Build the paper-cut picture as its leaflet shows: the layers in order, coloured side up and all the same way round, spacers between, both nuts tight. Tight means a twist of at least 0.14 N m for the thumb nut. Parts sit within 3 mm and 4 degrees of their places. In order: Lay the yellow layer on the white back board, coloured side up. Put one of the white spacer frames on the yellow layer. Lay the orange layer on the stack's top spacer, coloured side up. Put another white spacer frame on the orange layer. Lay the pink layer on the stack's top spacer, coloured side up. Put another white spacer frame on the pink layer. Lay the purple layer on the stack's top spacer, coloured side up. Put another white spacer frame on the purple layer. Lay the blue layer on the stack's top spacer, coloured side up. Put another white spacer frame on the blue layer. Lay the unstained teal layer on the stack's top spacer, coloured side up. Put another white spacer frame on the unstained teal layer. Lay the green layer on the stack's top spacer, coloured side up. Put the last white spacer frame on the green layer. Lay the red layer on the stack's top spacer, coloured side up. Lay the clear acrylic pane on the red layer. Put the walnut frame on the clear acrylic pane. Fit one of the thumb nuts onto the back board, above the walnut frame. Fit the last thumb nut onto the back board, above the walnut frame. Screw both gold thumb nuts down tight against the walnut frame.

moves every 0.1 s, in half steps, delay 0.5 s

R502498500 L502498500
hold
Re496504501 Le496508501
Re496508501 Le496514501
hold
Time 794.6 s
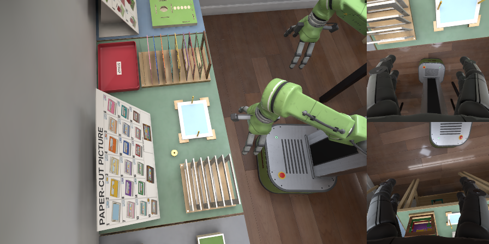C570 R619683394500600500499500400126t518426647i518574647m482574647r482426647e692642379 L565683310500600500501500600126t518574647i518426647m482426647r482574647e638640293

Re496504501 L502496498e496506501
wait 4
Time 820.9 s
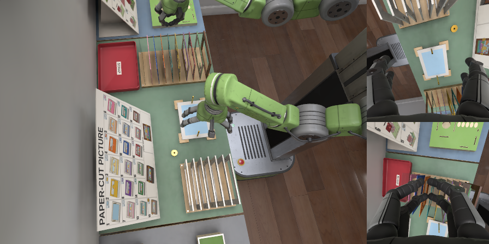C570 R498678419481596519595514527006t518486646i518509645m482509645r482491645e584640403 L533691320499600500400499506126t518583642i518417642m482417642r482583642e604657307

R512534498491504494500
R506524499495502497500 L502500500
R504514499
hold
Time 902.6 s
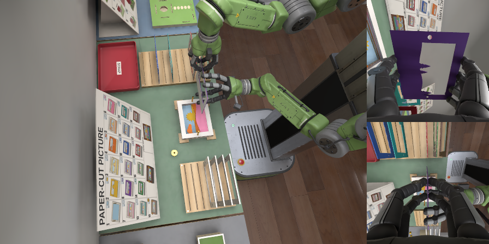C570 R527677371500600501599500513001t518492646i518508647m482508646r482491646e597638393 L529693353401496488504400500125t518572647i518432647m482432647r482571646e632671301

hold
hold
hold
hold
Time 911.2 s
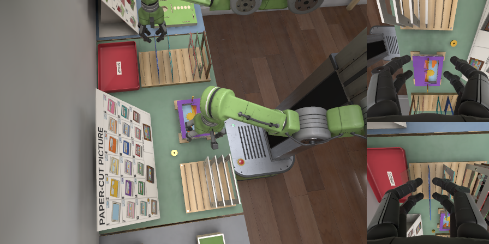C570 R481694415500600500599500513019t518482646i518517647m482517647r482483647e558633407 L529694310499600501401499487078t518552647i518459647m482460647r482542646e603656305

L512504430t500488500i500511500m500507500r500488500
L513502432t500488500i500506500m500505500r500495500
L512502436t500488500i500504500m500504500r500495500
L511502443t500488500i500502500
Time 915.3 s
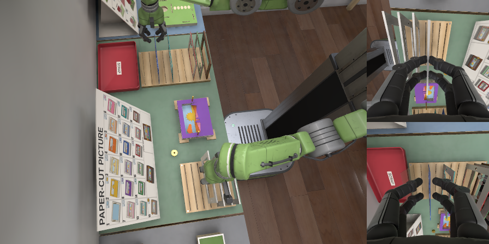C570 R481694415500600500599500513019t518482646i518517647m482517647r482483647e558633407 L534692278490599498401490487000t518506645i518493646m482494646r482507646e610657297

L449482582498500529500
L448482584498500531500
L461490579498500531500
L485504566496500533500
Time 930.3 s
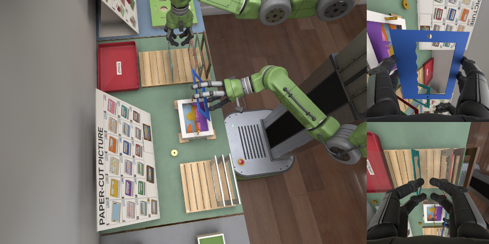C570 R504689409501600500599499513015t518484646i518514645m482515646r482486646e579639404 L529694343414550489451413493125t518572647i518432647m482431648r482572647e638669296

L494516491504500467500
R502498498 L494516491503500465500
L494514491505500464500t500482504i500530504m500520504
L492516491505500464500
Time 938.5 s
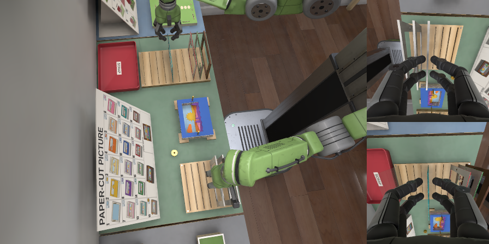C570 R496694417500600500599500513019t518483646i518517646m482517646r482483646e573639407 L542698272500600500401500486009t518512647i518488646m482488646r482512647e613654296

Lt500495500i500504500m500504501r500495500
Lt500495500i500505500r500495500
Lt500495500i500505500m500506500r500494500
Lt500499500i500501500m500502499r500497500
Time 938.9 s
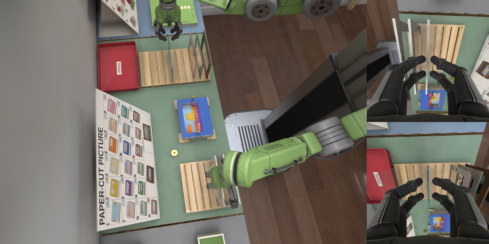C570 R496694417500600500599500513019t518483646i518517646m482517646r482483646e573639407 L541700272500600500401500486009t518512647i518488646m482488646r482513647e613654296

Lt500488494i500517491m500519490r500482491
Lt500476486i500533479m500535477r500467478
Lt500469478i500542467m500544465r500458465
Lt500470479i500541468m500543466r500459467
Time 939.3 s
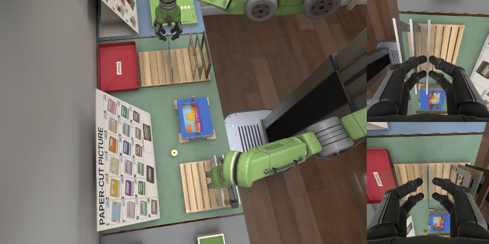C570 R496694417500600500599500513019t518483646i518517646m482517646r482483646e573639407 L542700272500600500401500486001t518508647i518491647m482491648r482508647e613654296

Li500540469m500542467r500460468
L502494500t500471480
L502488500
L502476502
L502466508498502502500
L496466523498502511500
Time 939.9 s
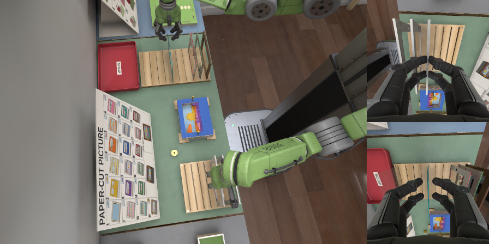C570 R496694417500600500599500513019t518483646i518517646m482517646r482483646e573639407 L542700272500600500401500487000t518506646i518493645m482493646r482506646e613654296

L490472543498500519500
L480478565497500527500
L473482579496500533500
L464482583496500533500
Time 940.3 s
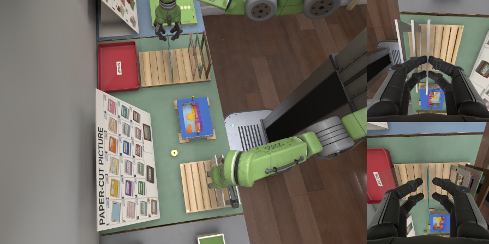C570 R496694417500600500599500513019t518483646i518517646m482517646r482483646e573639407 L542698272500600500401500486000t518506646i518493646m482493646r482506646e613653296

L455484580496500531500
L445484580498500531500
L437482582498500531500
L437482580498500529500
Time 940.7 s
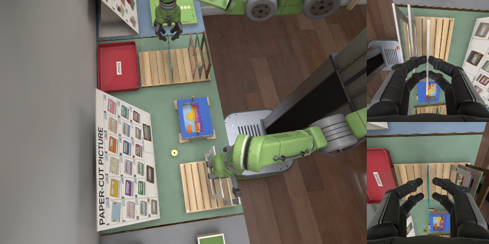C570 R496694417500600500599500513019t518483646i518517646m482517646r482483646e573639407 L539692280487599498402487487000t518506646i518493646m482493646r482506646e618655299

L444486575498500529500
L467496568496502531500
L492508561497502535500
L517522552497500537500
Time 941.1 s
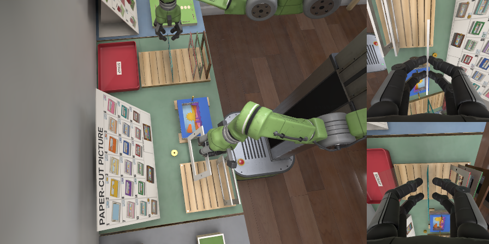C570 R496694417500600500599500513019t518483646i518517646m482517646r482483646e573639407 L526688300462592494408461488000t518506646i518493646m482493646r482506646e621661303

L535530544497500537500
L545536540497500537500
L545540540495500538500
L543540540495502538500
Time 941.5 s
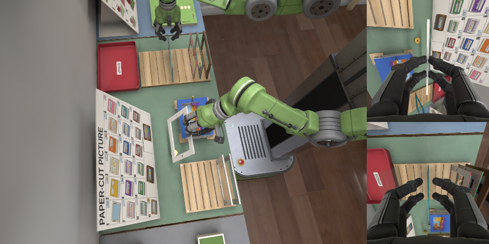C570 R496694417500600500599500513019t518483646i518517646m482517646r482483646e573639407 L516685314446584492417445490000t518506646i518493646m482493646r482506646e620662305

L542538538495502536500
L544540536497500535500
L544540536497500537500
L543542532497502535500
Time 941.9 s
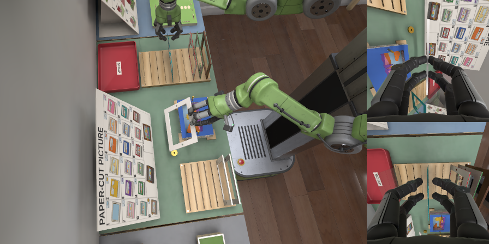C570 R497694417500600500599500513019t518483646i518517646m482517646r482483646e573639407 L522692326424564489437423491000t518506645i518493646m482493646r482506646e640666298

L540542525496502531500
L537542521496500531500
L536538519498500529500
L527526513498502521500
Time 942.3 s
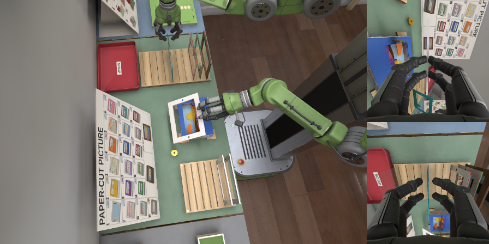C570 R496694417500600500599500513019t518483646i518517646m482517646r482483646e572639407 L530699334410541487459409495000t518506645i518493646m482493646r482506646e644667290

L516514507498500513500
hold
hold
hold
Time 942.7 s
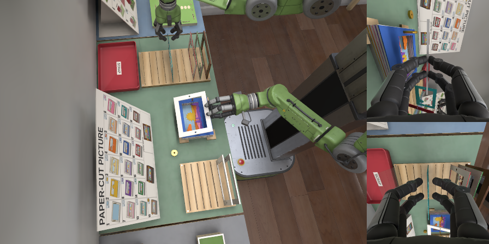C570 R496694417500600500599500513019t518483646i518517646m482517646r482483646e572639407 L539708340403518487482402498000t518506645i518493646m482493646r482506646e640669289

hold
hold
L502500498
hold
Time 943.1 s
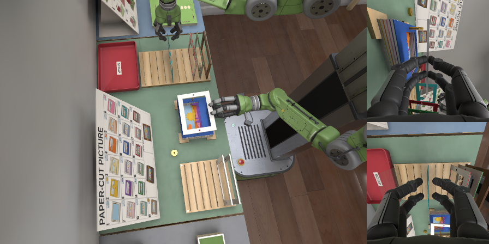C570 R496694417500600500599500513019t518483646i518517646m482517646r482483646e572639407 L541711341401510487490401499000t518506645i518493646m482493646r482506646e638669291

L502500498
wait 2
R502506500 L504502499500502500500
R502514498500500502500 L504506501
R502520498 L502512502502502500500
R502524500 L500514502502502498500
R502524500 L502518500501500494500
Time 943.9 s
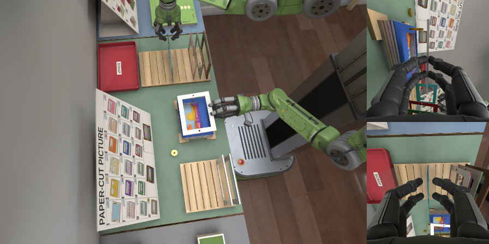C570 R496694417500600500599500513019t518483646i518517646m482517646r482483646e572639407 L541711341401510487490401499000t518506645i518493646m482493646r482506646e638669291

R502516500t500502500i500498500m500498500r500502500 L502520500502500491500
R504508499t500505500i500495500m500496500r500504500 L502520500502500489500t500472481i500541468
Rm500496500 L502516500500500492500t500478487i500533478m500534478r500468479
Rt500505500i500495500m500496500r500504500 L502508500501500494500t500492496i500513494m500513494r500488494
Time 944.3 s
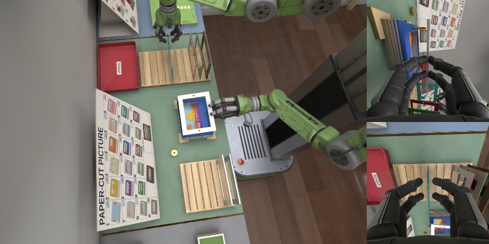C570 R496698417500600500599500513019t518483646i518517646m482517646r482483646e573641407 L541713341401511488489401499000t518506645i518493646m482493646r482506646e638669291

Rt500505500i500495500m500496500r500504500 Lt500501500i500500501m500499500r500500501
Rt500505500i500495500m500496500r500504500 Lt500501500i500499500r500501500
Rt500505500i500495500m500496500r500504500 Lt500501500i500499500m500499500r500501500
Rt500505500i500495500m500495500r500504500 Lt500501499i500498499m500499499r500502499
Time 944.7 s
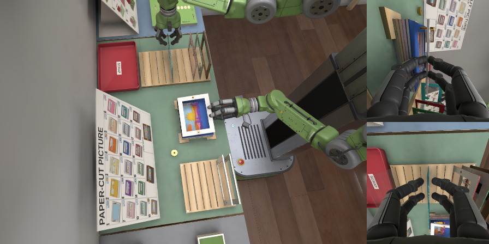C570 R496701417500600500599500513013t518486646i518515646m482515646r482486646e573642407 L541717341402517488483401498000t518505645i518493646m482493646r482506646e638669291

Rt501500500i500499500m500495500r500504500 Lt500502499m500499499
Rt500499499m500499500r500504500 Lm500499499
Rt500513494i500482491m500484492r500515492
Rt500525486i500466479m500469480r500531480 Lt500501500m500499500r500502500
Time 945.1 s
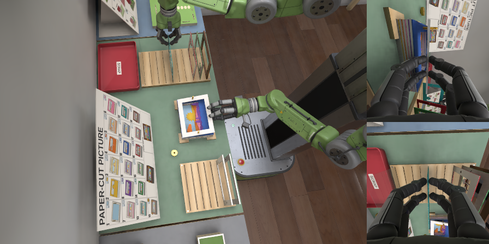C570 R497701417499600500599500513000t518492647i518509647m482510646r482490646e573642407 L541718341403519488481402497002t518508646i518490647m482490647r482508647e638669291

Rt500532479i500457466m500458466r500541467 Lt500501501i500499501
Rm500459467r500539469 Lt500502501m500499501r500502501
hold
Rm500460468
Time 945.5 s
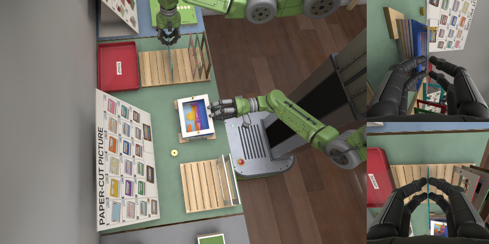C570 R497701417500600500599500513000t518493646i518507647m482507647r482493646e573642407 L541718341403519488481402497005t518510645i518489646m482489646r482510646e638669291

R502492500 L504500499
R502486498 L506500499
R503476495 L508500498
R504466491 L508500498
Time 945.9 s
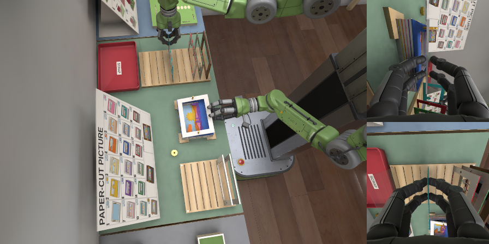C570 R497701417500600500599500513000t519495646i518506646m482506646r482495645e573642407 L541718341403519488481402497008t518512646i518488647m482488647r482512647e638669291

R513454475 L512500500
R524446456 L516500501t500503501i500497500m500497500r500503500
R533444438 L521496502t500509501i500491500m500492500r500509500
R534446428e524476475 L523492502t500514500i500486500m500486500r500514500e499502496
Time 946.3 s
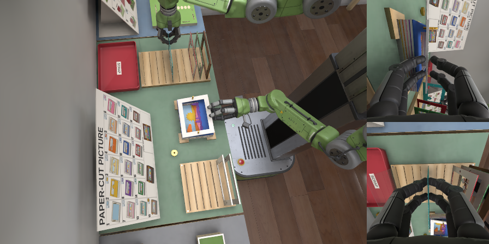C570 R497698417499600500599500513000t519495646i518506646m482506645r482495645e573641407 L542718341403519488481402497008t518512646i518488647m482488647r482512647e638669291

R536452423 L518492496t500516500i500483500m500483500r500517500e504506487
R539458419 L511492492500500502500t500517500i500482500m500482500r500518500
R540468413 L513484483t500517500i500482500m500481500r500519500
R541478408 L518476478498500502500t500518500i500481500m500481500r500519500
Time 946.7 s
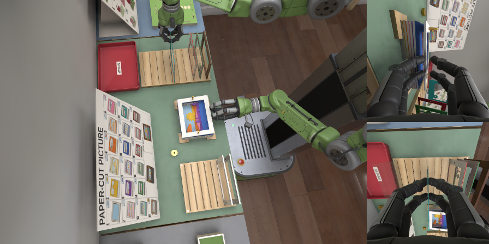C570 R501688409499600500599501513000t519495646i518506646m482506645r482495645e577639403 L545718342403519488481402497015t518516647i518485647m482485647r482515647e638669290

R547486409 L520474476497498505500t500518500i500481500m500481500r500519500
R556490413 L516472478500498508500t500518499i500481499m500481499r500519499
R564494434 L509468482498500511500t500517499i500482499m500482499r500518499
R565498456 L502466487498500513500t500519499i500482499m500482499r500518499
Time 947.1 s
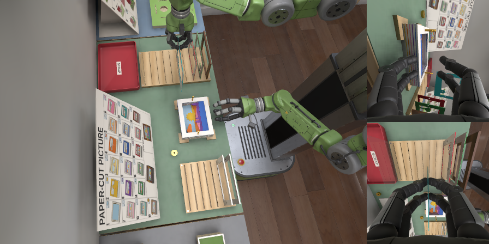C570 R507679394498600501599501513000t519495646i518506646m482506645r482495645e582637399 L547717341402518488482402497051t518534647i518467647m482467647r482533647e639670287

R551500478 L498468492498500513500t500516499i500482498m500482498r500518498
R533500489 L493468497498500513500t500516496i500482495m500482495r500518495
R516500497t500530479i500458466m500460470r500538471 L487472509498498511500t500509496m500488495
L482476524500498508500t500507496
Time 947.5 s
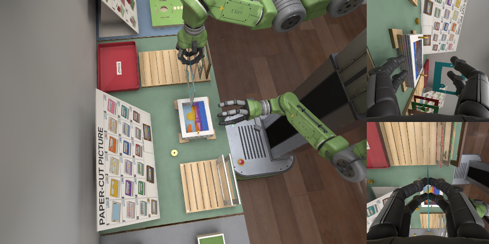C570 R520677374499600501599501513000t519495646i518506646m482506645r482495645e591637393 L551710335402514488486401498102t518560646i518441647m482441647r482559647e641667280

R500500502500500498500 L480480533499500504500t500504498
L479480537499500504500t500502499
L479480539
L481482538500500502500
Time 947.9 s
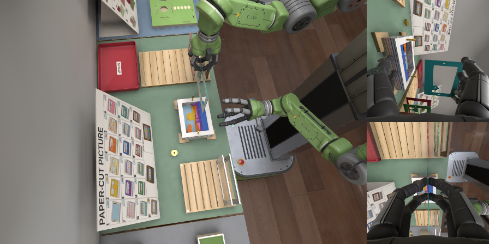C570 R527677370499600500599501513000t519495646i518506646m482506645r482495645e597638394 L549703335401506487494400499126t518580643i518420643m482420643r482580643e642667280

L481482536500502502500
L481482536498502502500
L481482536498500502500
L481482536501500504500
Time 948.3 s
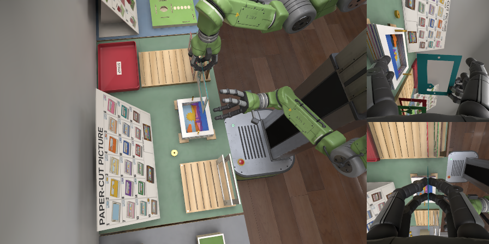C570 R527677371500600500599500513000t519495646i518506646m482506645r482495645e597637394 L544699342401502487498400500126t518583641i518418642m482417641r482582642e639669287

L485486527
L493492516
L499496506
hold
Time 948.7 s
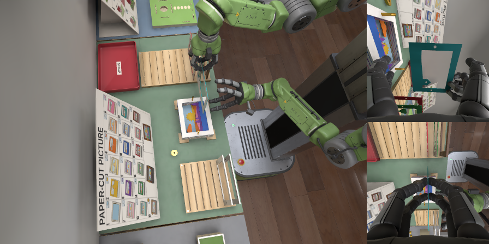C570 R527677371500600500599500513000t519495646i518506646m482506645r482495645e597637393 L539695350401501487499400500126t518583641i518418642m482417641r482582642e636670294

hold
hold
L493498497498500500500
L485496495t500496503i500503502m500502502r500498502
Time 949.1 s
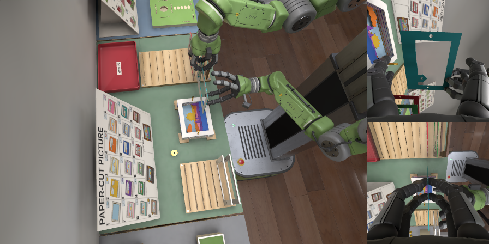C570 R527677371500600500599500513000t519495646i518506646m482506645r482495645e597637394 L537693354401500487500400500126t518583641i518418642m482417641r482582642e634671297

L475494495498502500500t500497502i500503501m500502501r500497501
Ri500457465 L471494496498502500500t500491504i500512505m500511505r500488505
L475496495t500499500i500501501m500502501r500497501
L483498497t500494502i500509504m500510504r500490504
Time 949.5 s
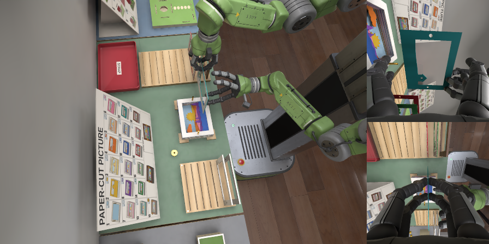C570 R527677371500600500599500513000t519495646i518506646m482506645r482495645e597637393 L536693354401500487500400501126t518583641i518418642m482417641r482582642e634671298

L492498500t500503499i500496499m500497499r500504499
hold
Lr500506498
Lt500496502i500503501m500508502r500493501
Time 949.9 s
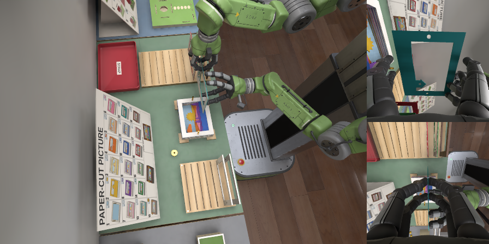C570 R527677371500600500599500513000t519495646i518506646m482506645r482495645e597637394 L530692353401499488501400502126t518576645i518425645m482424645r482575645e633671299

Lt500491503i500510502m500511503r500487502
Li500512502m500509502r500490502
Lt500494501i500507501m500502501r500498501
Lt500497501i500506502m500507502r500492503
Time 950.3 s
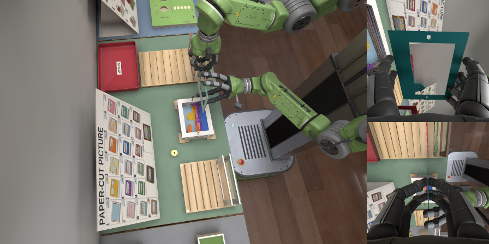C570 R527677371500600500599500513000t519495646i518506646m482506645r482495645e597637394 L529692353401499488501400502126t518579644i518422645m482422644r482578644e633671300

Lt500495503i500516505m500518505r500480505
Lt500487504i500528506m500530505r500469505
Lt500483504i500532505m500533505r500465504
Rt500530478i500457464m500461471r500537472 Lt500483504i500530504m500531504
Lr500466504
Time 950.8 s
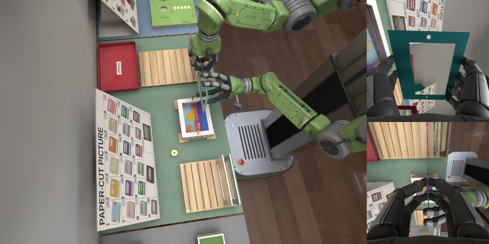C570 R527677371500600500599500513000t519495646i518506646m482506645r482495645e597637394 L529692353401499488500400502126t518572646i518429646m482429646r482571646e633671300

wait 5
L502498502
hold
hold
hold
Rt500517491i500475486m500478488r500521489
Rt500499500i500499500m500499500r500501500
Ri500501500m500501500r500499500
Rt500499500i500501500m500501500r500499500
Rt500499499i500501499m500501499r500499499
Rt500498499i500502499m500502499r500498499
Rt500491500i500509500m500509500r500491500
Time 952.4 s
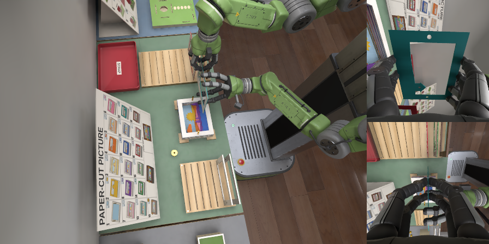C570 R527677371500600500599500513000t519494646i518507647m482507646r482494646e597637394 L529692353401499488500400502125t518571647i518431647m482431646r482570646e633671300

Rt500485501i500516500m500515501r500484501
Ri500512500m500512501r500487501
hold
hold
hold
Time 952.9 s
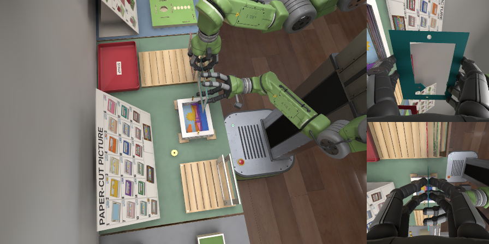C570 R527677371500600500599500513006t519490645i518511646m482511645r482490645e597637394 L529692353401499488501400502125t518572647i518431647m482431646r482570646e633671300

hold
hold
hold
hold
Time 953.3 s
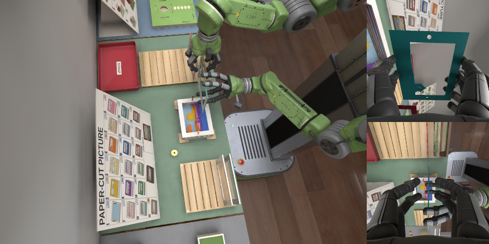C570 R527677371500600500599500513030t519477646i518523646m482523646r482477646e597637394 L529692353401499488501400502125t518572647i518431647m482431646r482570646e633671300

R503498504
R502498510
R499498525 L504498497500500498500
R496498542 L503498495501500494500
R497498556t500505500i500495500m500495500r500505500 L502498489503500485500
R497502566t500510500i500490500m500490500r500510500 L500500482503498475500
R498510572t500504499i500494499m500494499r500506499 L502500477504498467500
R502520573t500514494i500479492m500479491r500521492 L501498473505500464500
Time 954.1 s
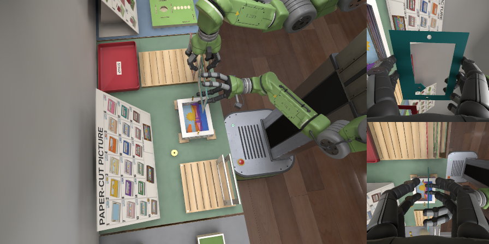C570 R527677373500600500599500513030t519477646i518523646m482523646r482477646e597637394 L529692353401500488500400502125t518572647i518431647m482431646r482570646e633671299

R507530576t500503500i500498500m500497500r500502500 L501498473507500462500
R508536578t500501502i500500502r500500502 L501498473507500462500
R508538582t500500501i500498500m500498500r500503500 L501498475505498462500
R508542582t500514493i500478489m500478489r500522489 L499500474505498462500
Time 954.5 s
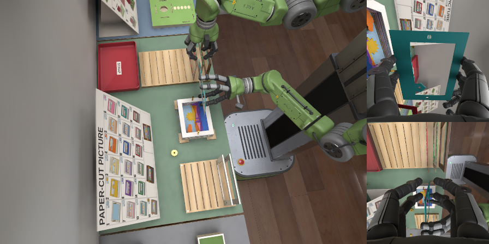C570 R526677387500600500599500513016t519484646i518516646m482516646r482484646e599637398 L529693350402517487483401500125t518572647i518431647m482431646r482570646e636670296

R509538578t500499500i500502501m500502501r500498501 L499502476505500462500
R508534570 L498504478507500462500
R507524554t500495503i500508504 L496506482505498462500
R505516534 L495510487505498462500
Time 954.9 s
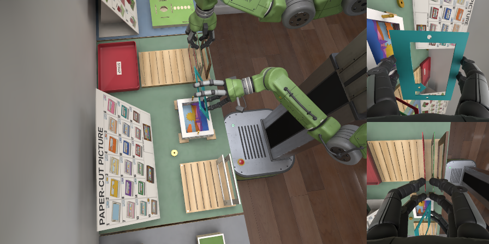C570 R527685404500600500599500513007t519488646i518511645m482510645r482489645e601641401 L529693344411544489456410495125t518572647i518431647m482431646r482570646e638668295

R504508518 L496514491505500464500
R504502507 L495516493505500464500
L492518491505500462500
L492518491504500460500
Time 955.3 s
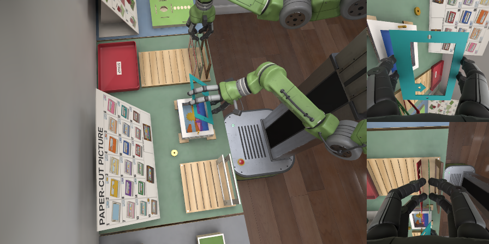C570 R528692419500600500599500513007t519488646i518511646m482511646r482489646e602644404 L529695339427567491433426492125t518572647i518431647m482431646r482570646e635667300

L494518491504500460500
L492516491505500462500
L492520491505500462500
L492522491503500463500
